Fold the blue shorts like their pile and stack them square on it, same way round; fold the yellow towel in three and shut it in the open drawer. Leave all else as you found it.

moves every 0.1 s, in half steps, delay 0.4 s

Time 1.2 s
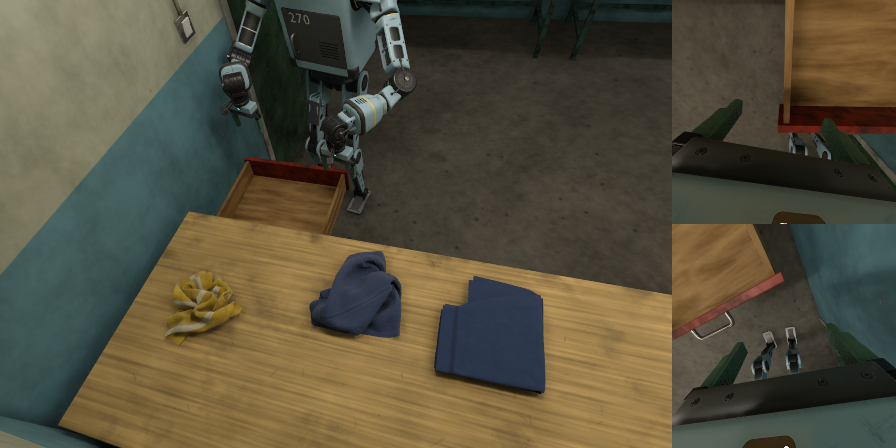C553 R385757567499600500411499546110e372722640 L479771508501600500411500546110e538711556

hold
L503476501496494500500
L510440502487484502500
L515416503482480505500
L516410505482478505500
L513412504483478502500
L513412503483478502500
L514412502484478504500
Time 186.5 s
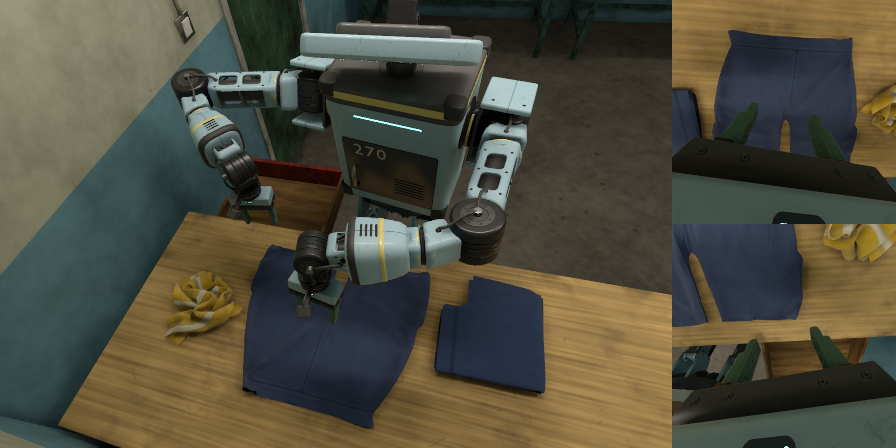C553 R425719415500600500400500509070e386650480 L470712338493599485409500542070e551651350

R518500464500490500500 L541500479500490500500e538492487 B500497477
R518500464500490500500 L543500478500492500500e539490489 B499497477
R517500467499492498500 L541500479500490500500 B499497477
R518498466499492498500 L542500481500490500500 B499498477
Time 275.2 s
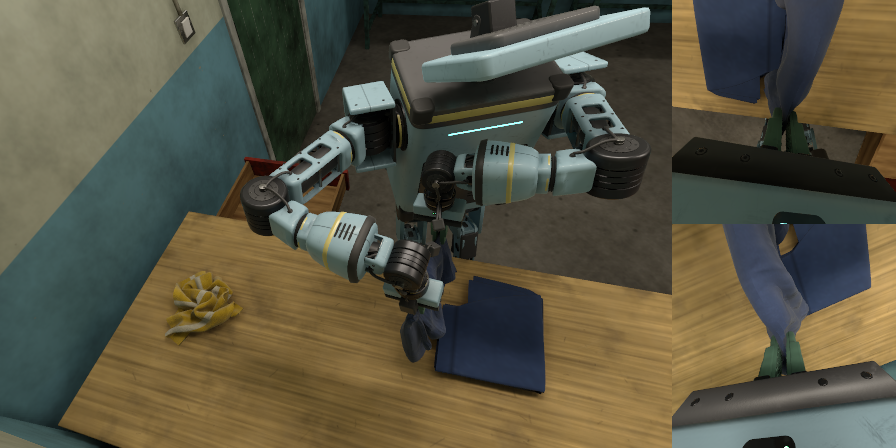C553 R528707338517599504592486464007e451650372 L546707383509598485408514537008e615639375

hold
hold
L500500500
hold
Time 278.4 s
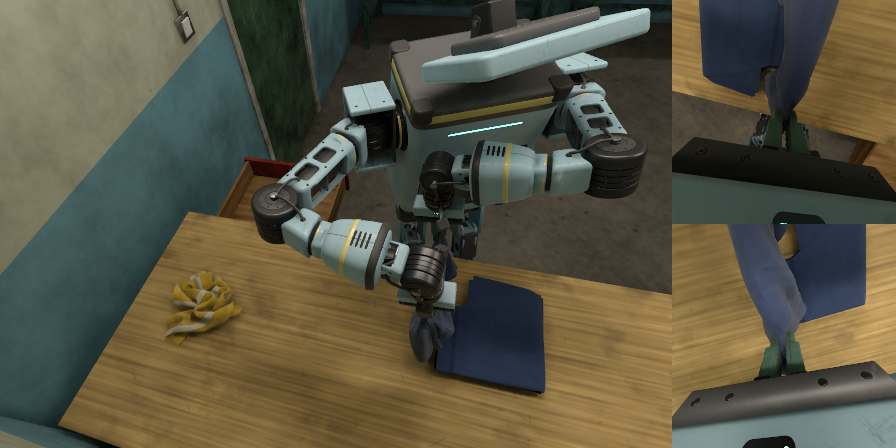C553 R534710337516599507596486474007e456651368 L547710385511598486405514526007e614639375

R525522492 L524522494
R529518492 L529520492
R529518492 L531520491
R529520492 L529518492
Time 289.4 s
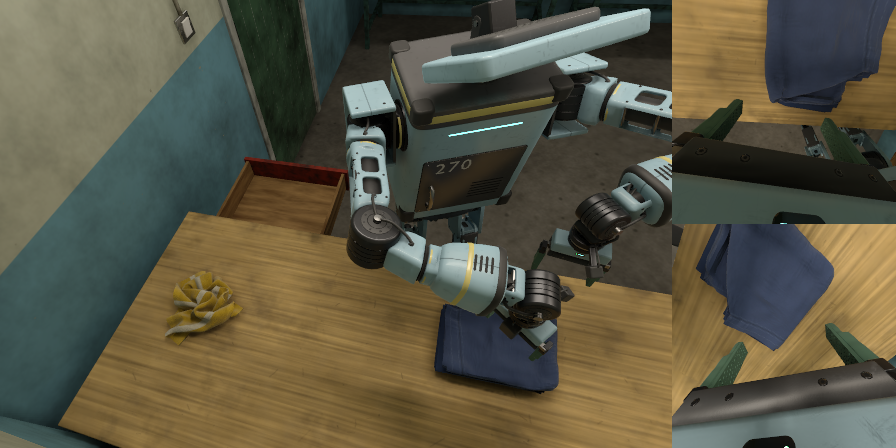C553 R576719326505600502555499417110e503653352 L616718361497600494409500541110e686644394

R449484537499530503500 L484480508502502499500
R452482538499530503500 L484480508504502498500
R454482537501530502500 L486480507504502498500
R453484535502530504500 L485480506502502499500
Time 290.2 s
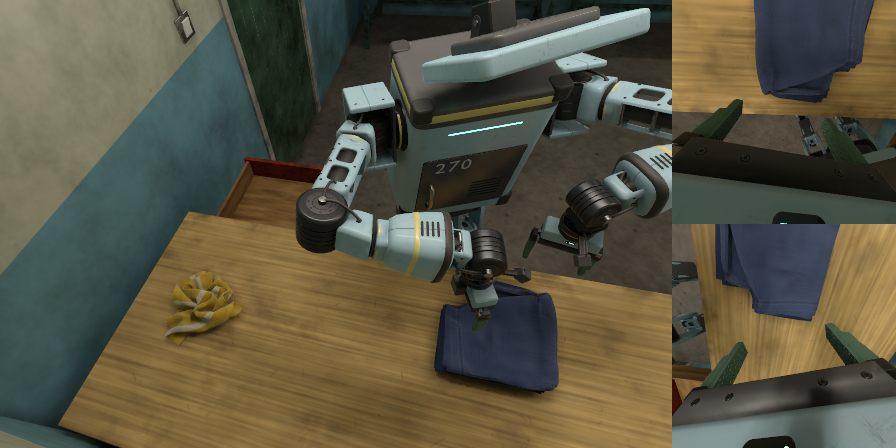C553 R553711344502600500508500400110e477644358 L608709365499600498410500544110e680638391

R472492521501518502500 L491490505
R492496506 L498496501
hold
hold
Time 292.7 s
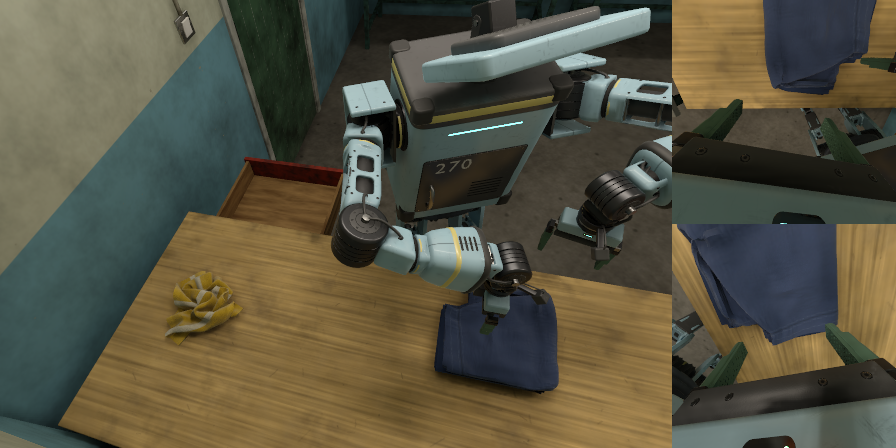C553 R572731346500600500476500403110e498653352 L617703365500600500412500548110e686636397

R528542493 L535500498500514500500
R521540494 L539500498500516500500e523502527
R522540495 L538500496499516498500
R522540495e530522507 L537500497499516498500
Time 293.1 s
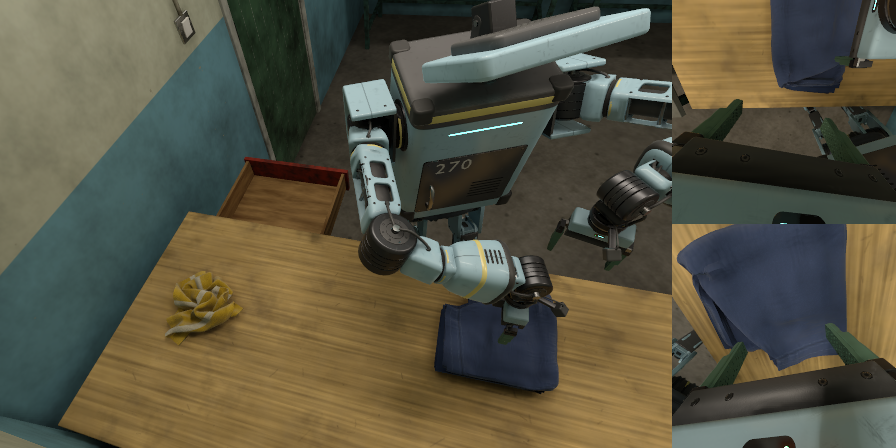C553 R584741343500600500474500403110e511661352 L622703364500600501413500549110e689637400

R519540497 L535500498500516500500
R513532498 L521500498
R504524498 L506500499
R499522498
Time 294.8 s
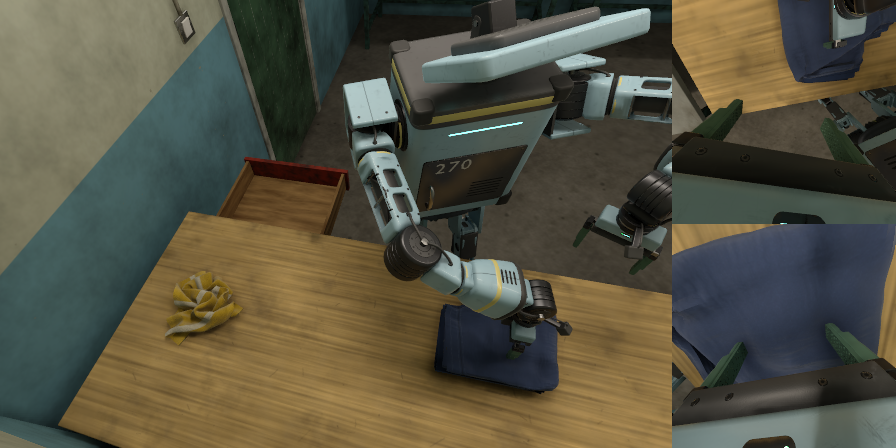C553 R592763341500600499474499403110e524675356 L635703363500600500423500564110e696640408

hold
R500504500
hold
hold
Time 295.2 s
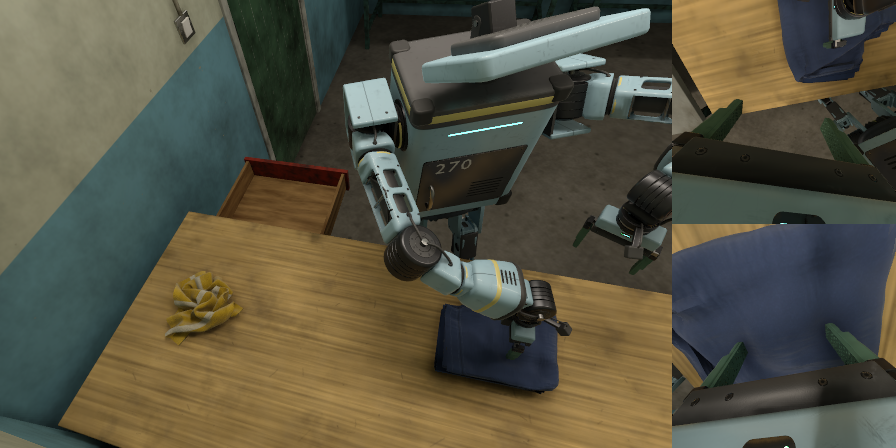C553 R592763341500600499474499403110e524676356 L635703363500600500423500564110e696640408

hold
R500504500
R498504501
R496504505
R494504505
R492504506
R492504506
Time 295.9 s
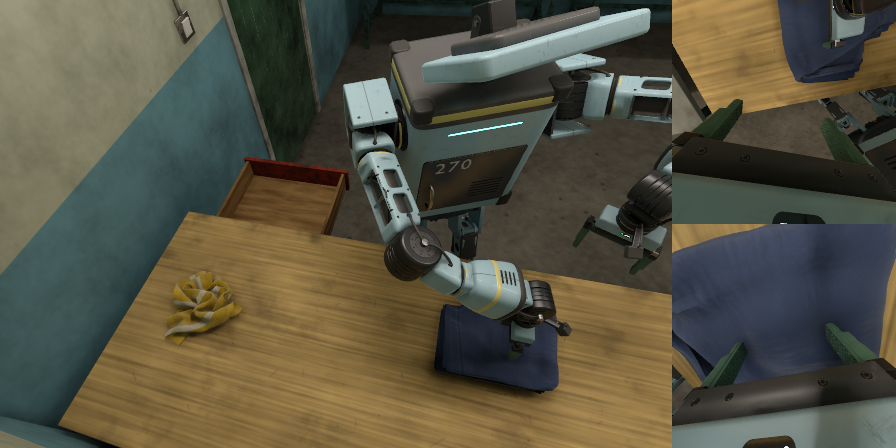C553 R592764341500600499474499403110e524676356 L635703363500600500423500564110e696640408

R492504506
R490504507
R490504507
R492504506
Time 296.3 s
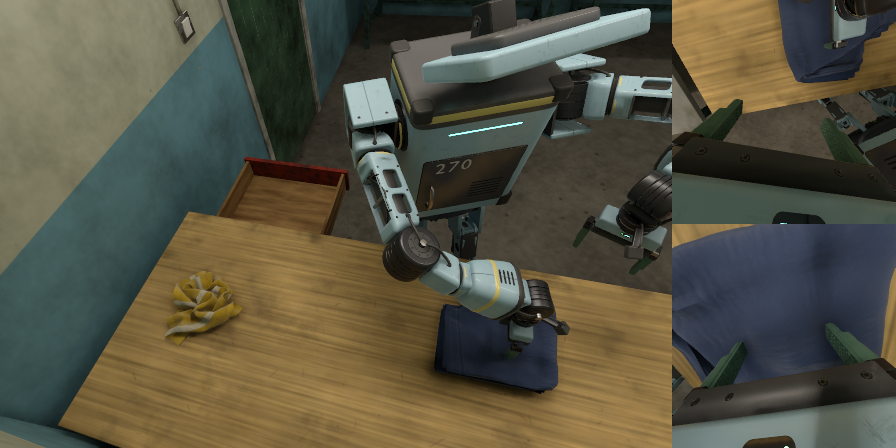C553 R591764342500600499474499403110e522676355 L635703363500600500423500564110e696640408

R492504506
R492504506
hold
hold
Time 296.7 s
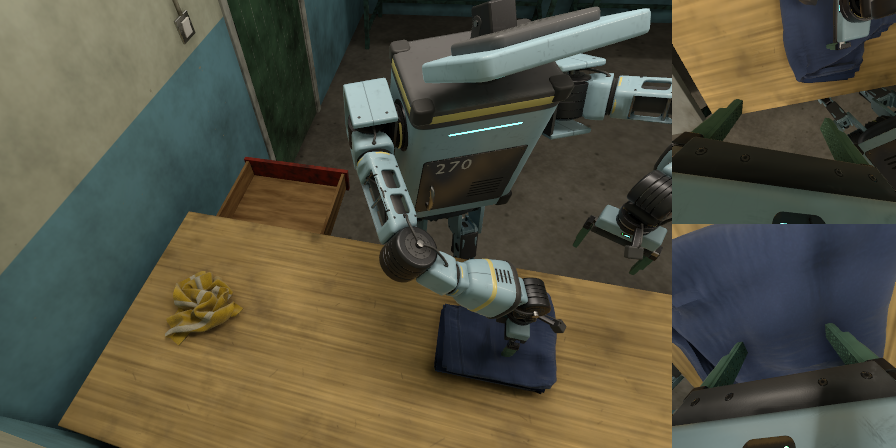C553 R590764343500600499474499403110e521676355 L635703363500600500423500564110e696640408

hold
hold
hold
hold
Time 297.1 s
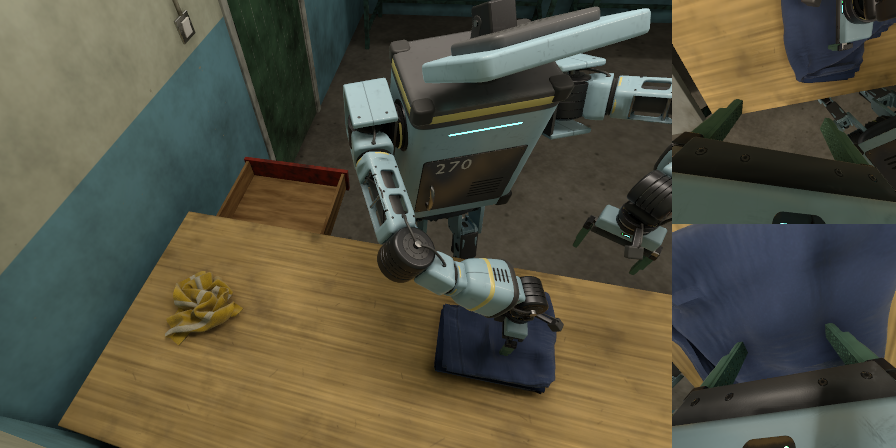C553 R589764344500600499474499403110e520676355 L635703363500600500423500564110e696640408

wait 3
R496492502501502502500 L497500499
R496478502 L493500499
R498472501 L490498498
R500470500503500501500 L490498498
R500470500 L492500497
R497468499 L490502498
R487460502 L484502499500496500500
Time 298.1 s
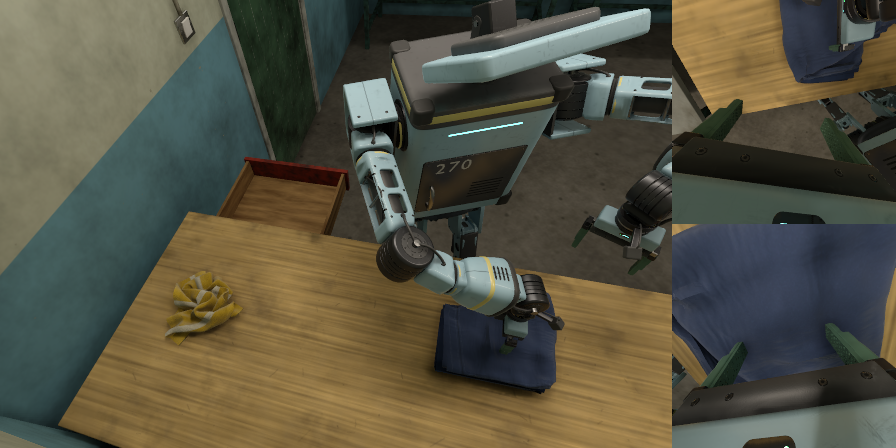C553 R589761344500600499473499404110e519674354 L634703363500600500423500564110e696639408

R473452505500502500500e470462493 L477502503500494500500
R467446506 L473502505500494500500
R467446506 L472504503500496500500
R467448506501502502500 L472506503500496500500
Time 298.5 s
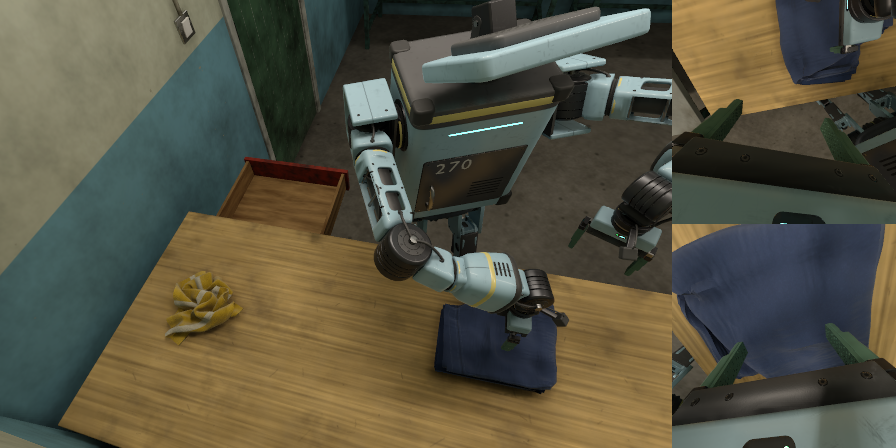C553 R588754344499600501473500404110e518671354 L632703363500600500423500564110e695639406

R467446506 L472502503500494500500
R467446506500502500500 L472502503500494500500
R467448506 L472502503500494500500
R467446506502502499500e463462503 L474502502498494501500
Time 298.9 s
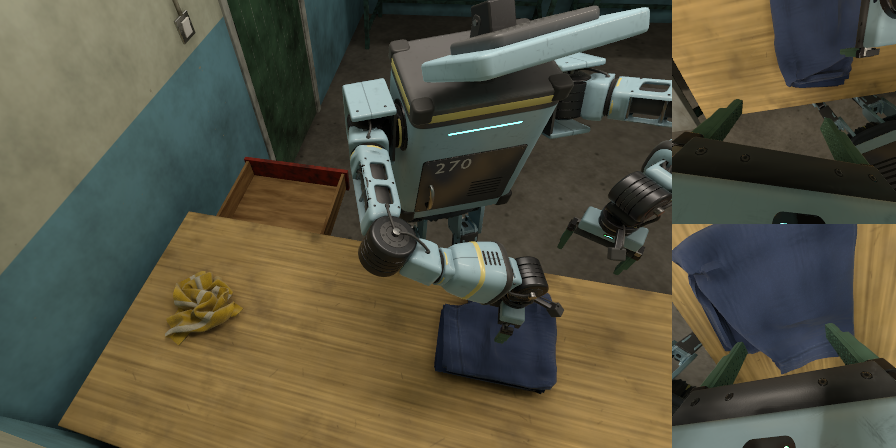C553 R581742345500600500472500404110e510662352 L626704363500600500420500560110e692638403

R467448506 L474502502499496503500
R457456508501504502500 L473502505501496502500e481490485
R447466511501506502500 L473500505500496500500
R443470511500508500500 L472498503500496500500
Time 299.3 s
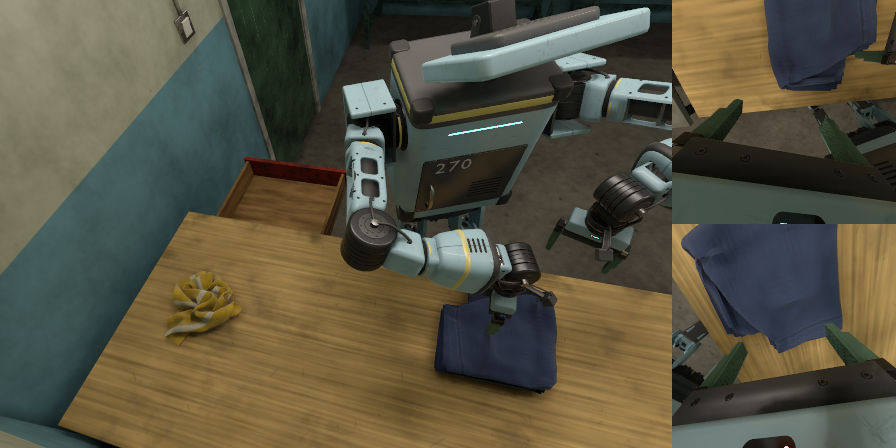C553 R574730346500600500471500404110e501655352 L619704364500600500418500557110e688638398

R442468510500508500500 L472500503500494500500
R443468511500508500500 L474502502
R443468511501506502500 L472502503500496500500
R443470511501506502500e445478524 L472500503500496500500
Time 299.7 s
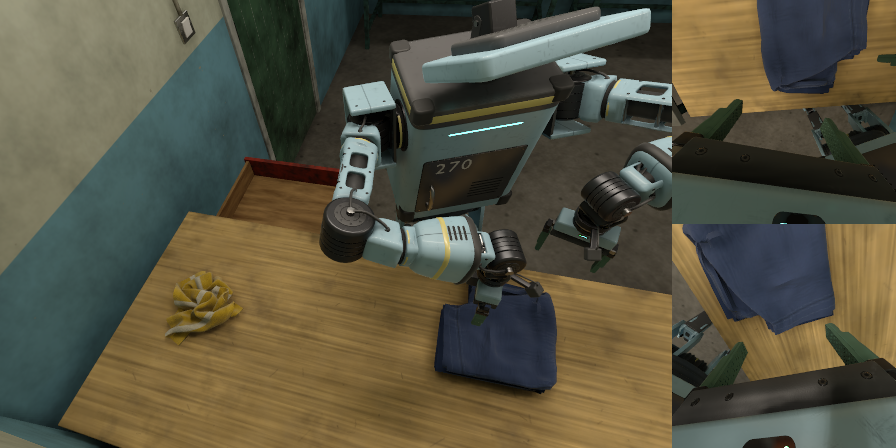C553 R562720349500600500466500406110e487648355 L613704365500600500416500554110e683636394

R443470511500508500500 L472500503500496500500
R444470513500508500500 L473500505500496500500
R447470511500506500500 L475500504500496500500
R467482506501504502500 L485500501500496500500
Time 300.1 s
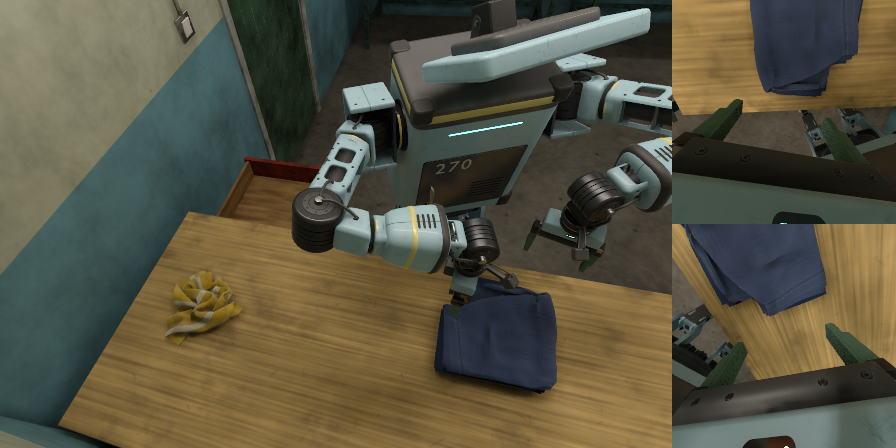C553 R549713351499600500461500408110e474643359 L607704365500600500414500551110e678635391

hold
R502500499
hold
hold
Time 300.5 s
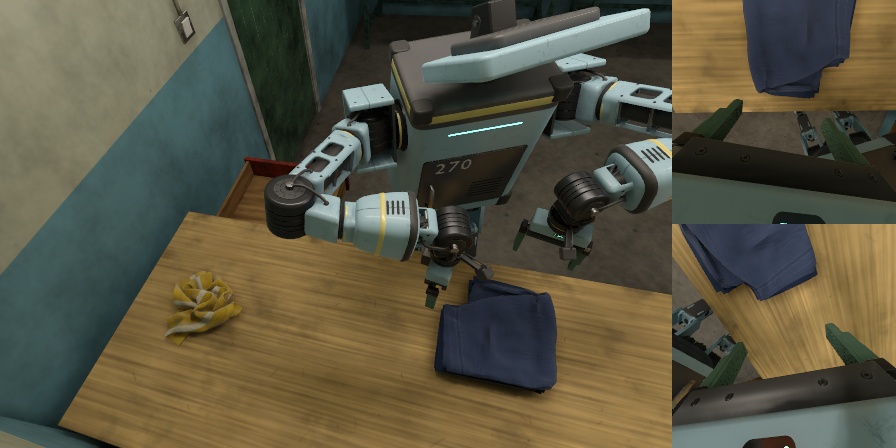C553 R539707353500600500457500410110e465641364 L602704366500600499412500548110e675635388

hold
hold
R500500500
hold
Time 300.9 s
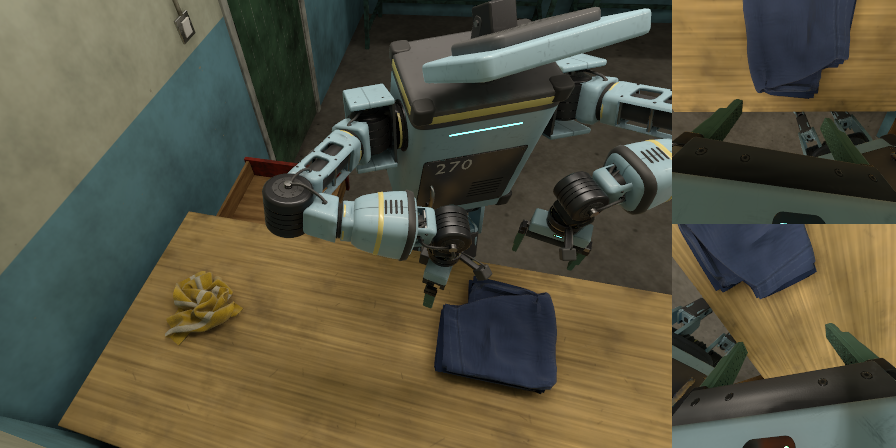C553 R539707353499600501457500410110e464641365 L602704366500600500412500548110e674635388

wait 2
B500499498
B499494491
B497488482
B496482473
B495476465
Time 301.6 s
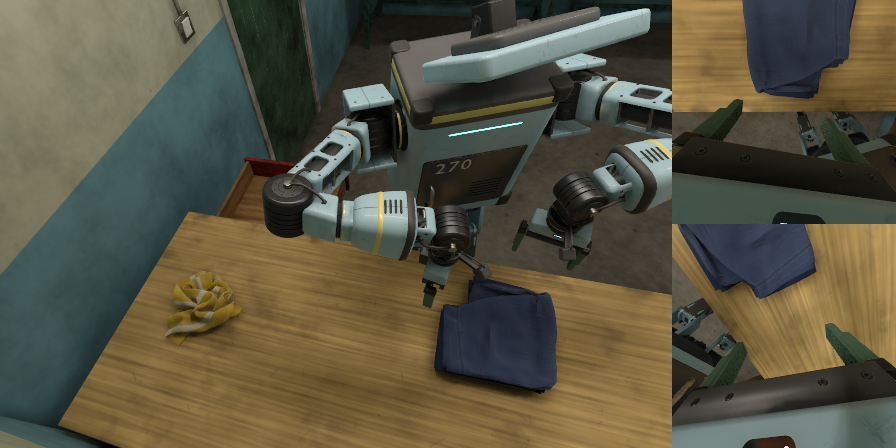C553 R539707353499600501457500410110e464641365 L602704366500600499412500548110e674634388

B493472459
R497500499 B492469454
B492467451
B492467449
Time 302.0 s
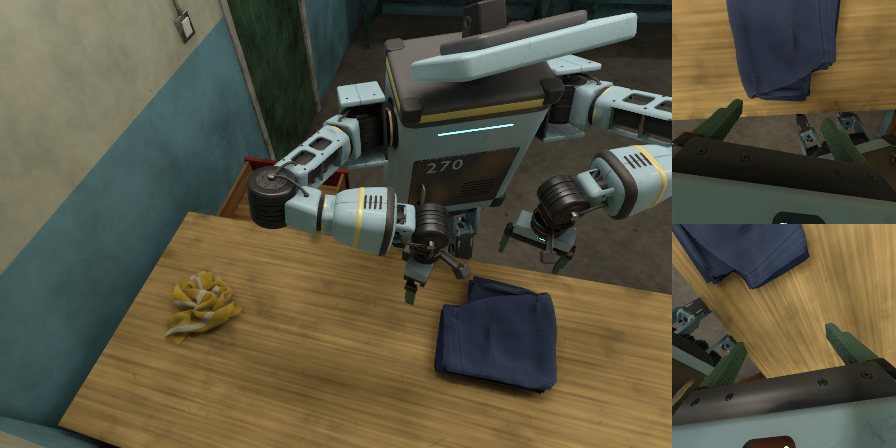C553 R527707356499600501451500413110e455641371 L591704364500600500415500553110e666635383

B492467450
B492468452
B493471456
B494474461
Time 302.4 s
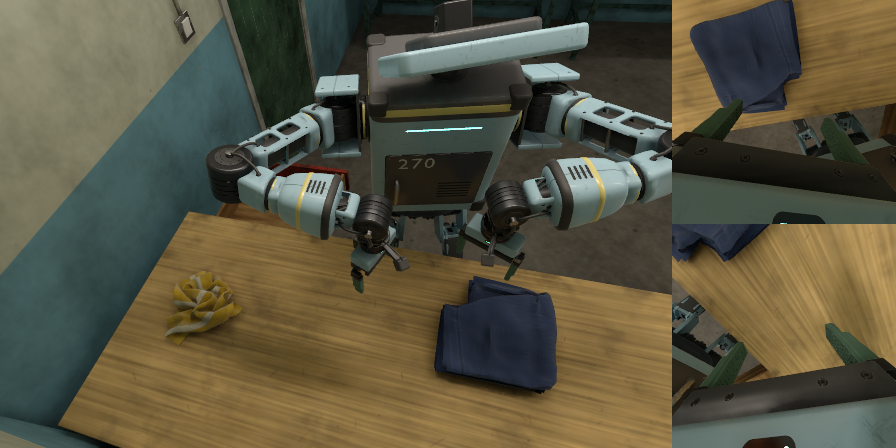C553 R496707365499600501437500422110e426641394 L561704364500600500425500566110e636634369

B495479469
B497485477
B498491486
hold
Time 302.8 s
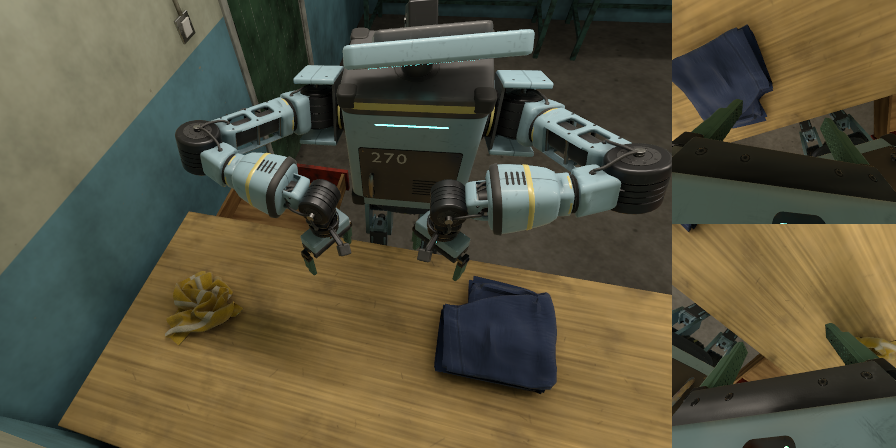C553 R475707376500600501428500430110e410641411 L538704366500600500434500575110e617634363

hold
hold
hold
hold
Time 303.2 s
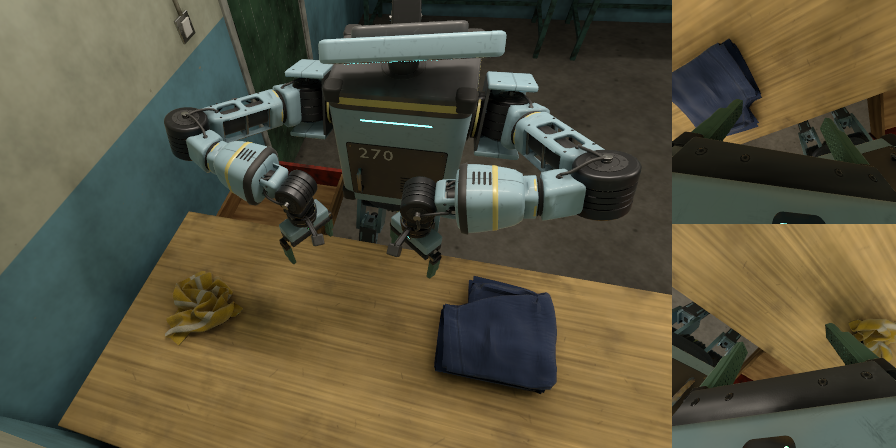C553 R464707383500600501424500435110e401641423 L527704369500600499439500579110e603634360

hold
hold
hold
R466512504500512500500 L487498502
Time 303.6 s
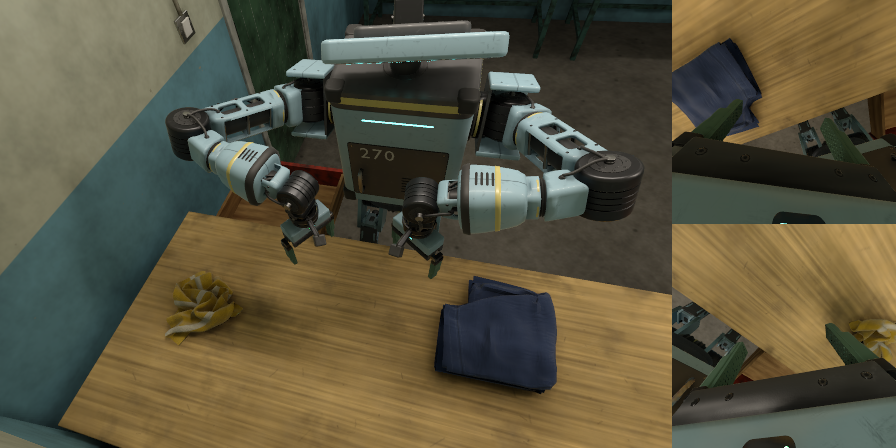C553 R465707382499600501424500435110e401641423 L528704369500600500439500579110e603634360

R430524509500522500495 L473498505500502500500
R416532512500526500500 L466500508
R418532511500526500494 L466500508500502500500
R420530510498526501500 L469500505
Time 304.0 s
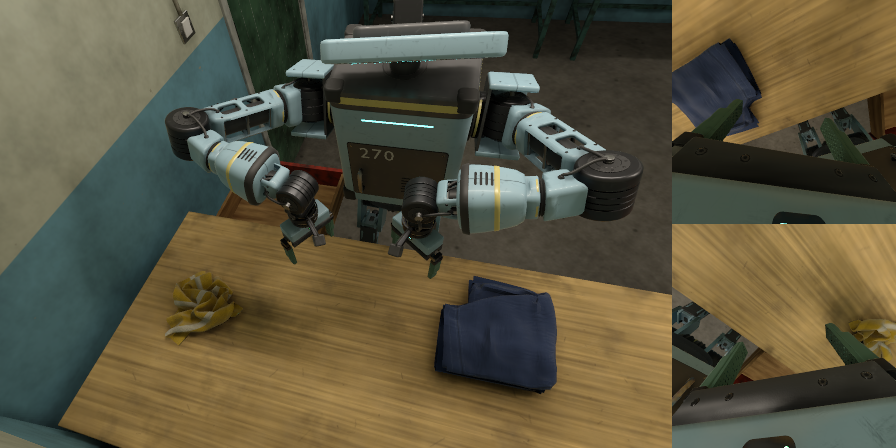C553 R464707382499600501424500436110e401641423 L528704369500600500439500579110e603634360

R422530511498526501500e473516561 L471500506500502500500
R422532511500526500500 L471500506
R420530510500526500495 L470500507500502500500
R418532511500526500500 L470502507500502500500
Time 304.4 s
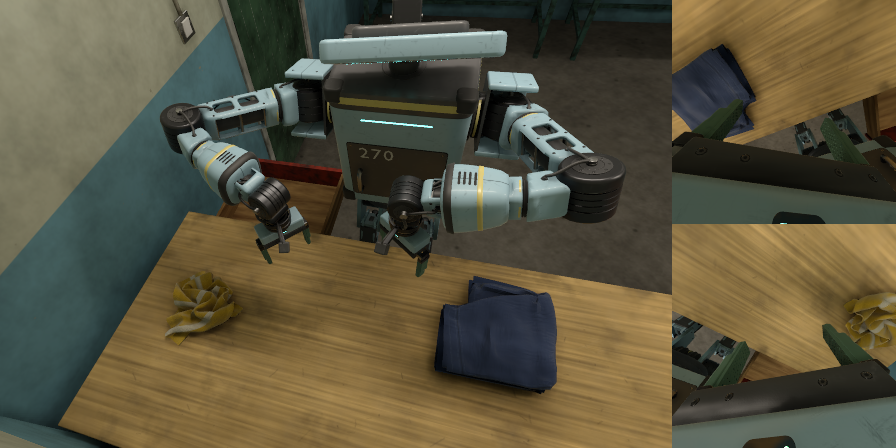C553 R444714385499600501411500454102e391648439 L520704370500600500440500580110e594634359

R420530510500526500500 L470500507
R421530509498526501500 L469500505500502500500
R421530509498526501495 L470500507
R422530511500526500500 L470500507500502500500
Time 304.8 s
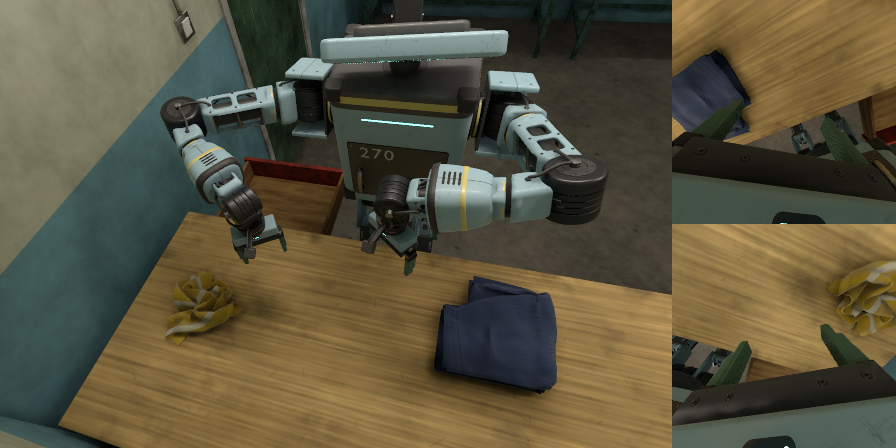C553 R428721387500600501404500471097e387651449 L514704371500600500441500581110e589635359

R420530510500526500500 L470500507e471494504
R420530510500526500500e497504524 L470500507501502502500
R426528509498524501500 L471500506
R455516505498514501500 L481498503
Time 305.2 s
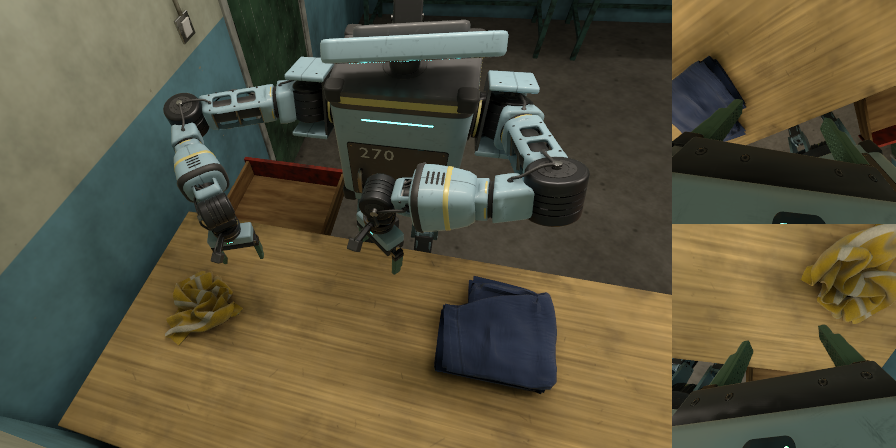C553 R411727389500600500400500490092e385656459 L507704373500600500442500581110e582635359

R486506503500504500497
hold
hold
hold
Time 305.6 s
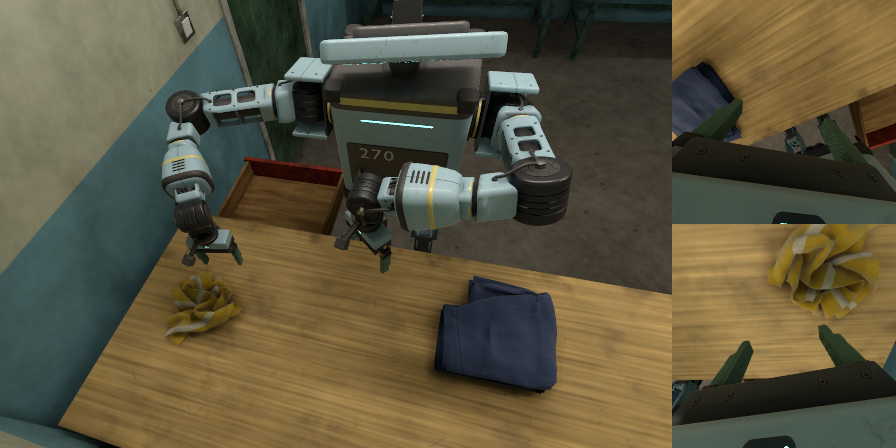C553 R394734392500600500400500509092e384657465 L501704374500600500443500582110e576635359

hold
hold
hold
R502498499 L502500499
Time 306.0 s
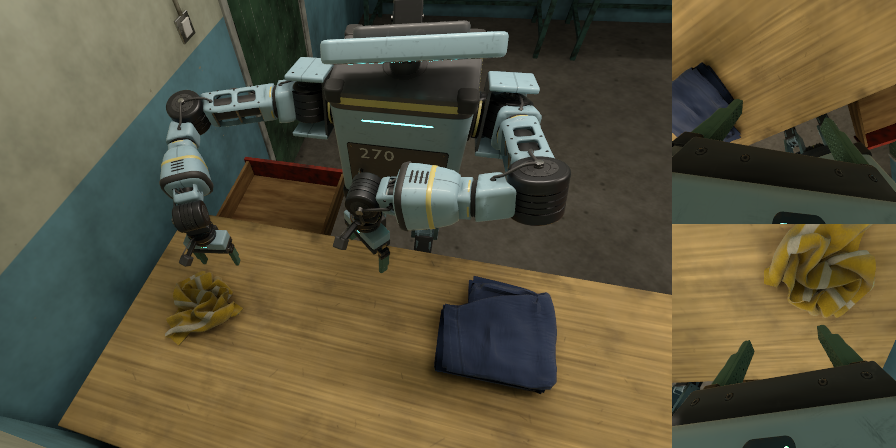C553 R394734392500600500400500509089e384658465 L500704374500600500443500582110e575635360

hold
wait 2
R503514487500504500492 L522494491496510506500
R503530476500508500483 L542490481494520514500
R504536473500508500500 L551490476494524519500
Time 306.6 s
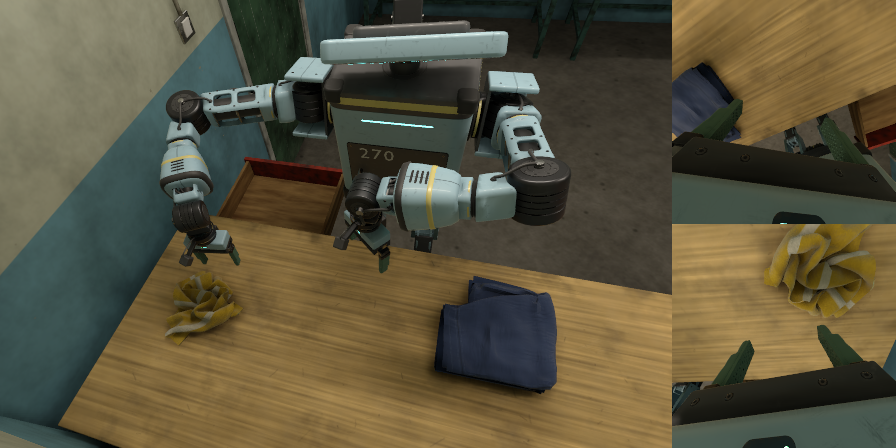C553 R394734392500600500400500509089e384658465 L501704374500600500443500582110e575635360

R504534473500508500492 L549490477494522519500
R502534474500508500500 L545488479493522517500
R502534474500508500491 L546490481495522516500e588508509
R502534474500508500500 L548490480495522516500
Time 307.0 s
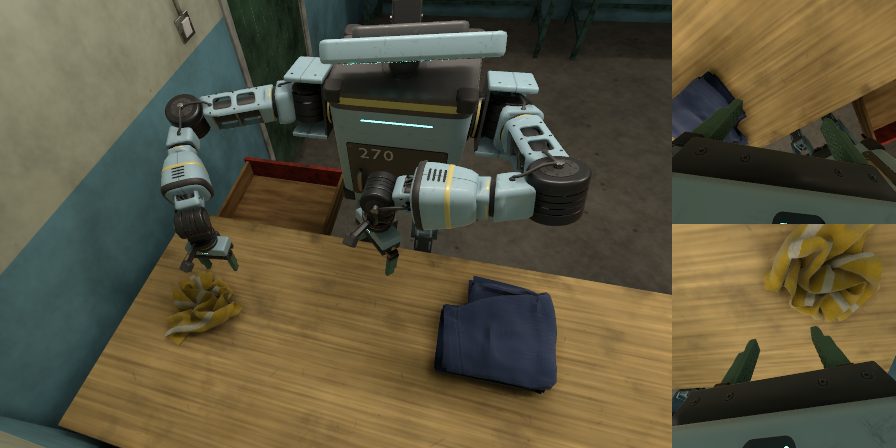C553 R394738388500600500401500513072e384658462 L507703371492600497451499587110e583635359

R504534473498508501492 L549488477493522517500
R505534475498508501500 L547490478494522519500
R502532474500506500491 L548490480496522518500
R502534474500508500500 L548488480495524516500
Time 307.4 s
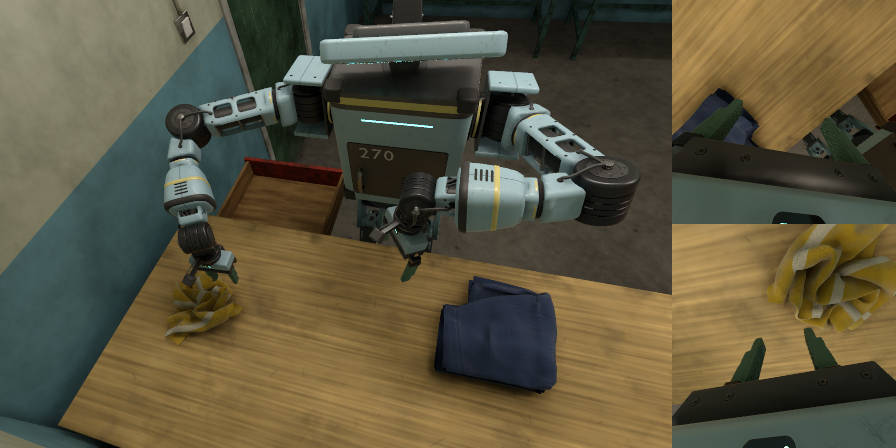C553 R395746382500600500402500519055e385660454 L517700367478597495467497594110e603637359

R503534476500508500500 L548488480493522517500
R503528483 L550488479496520518500
R503524492e506504481 L549484477501520520500
R500522496 L551484476503522519500e563522544
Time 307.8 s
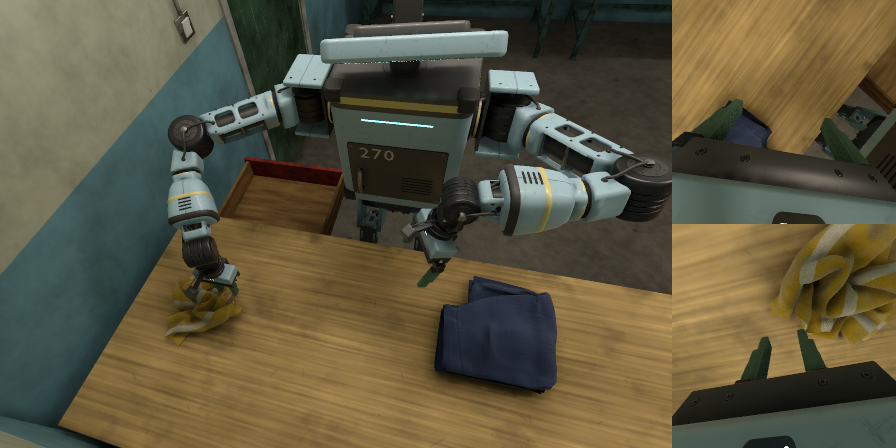C553 R396753377500600500403500524038e388663446 L528698362464593496484499599110e622642364

R500522496 L551482476501522520500
R500520496 L551482476501520520500
R501522497 L551484476503520519500
R501524497 L551482476502520517500
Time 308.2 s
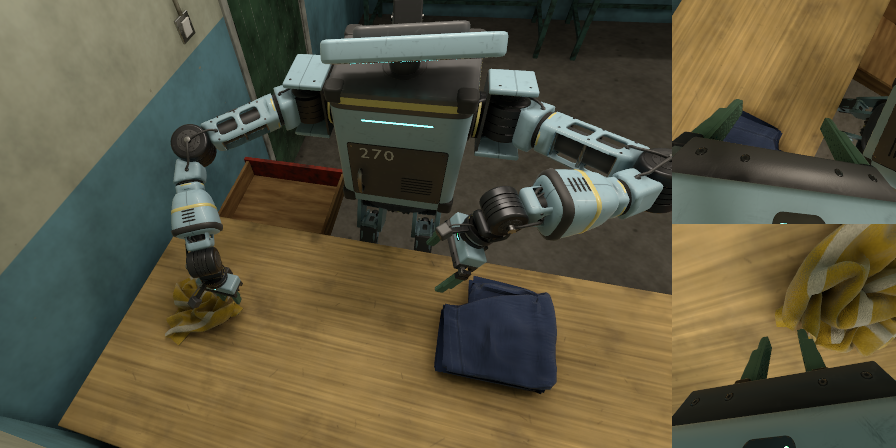C553 R397760374500600500404500527038e390666440 L539695357451587501501499600110e639649373

R502522495 L551482476500520518500
R501520497 L546484481503518519500
R500518500 L543486483505516518500
R500518500 L541486483506516517500
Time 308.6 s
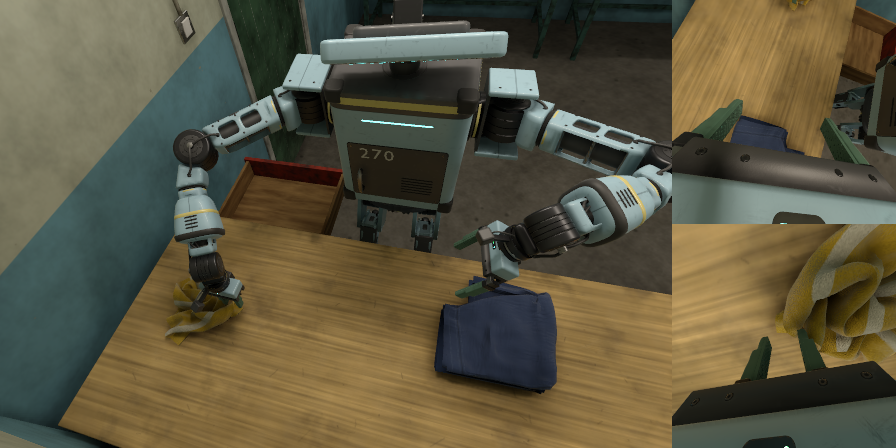C553 R397764373500600500404500527038e391668438 L551691352439579511516499599110e650654382

R500518500 L541484483506516517500
R500518500 L541484483506516517500
R500516500 L538486487506514515500
R500512500 L523494493503508510500
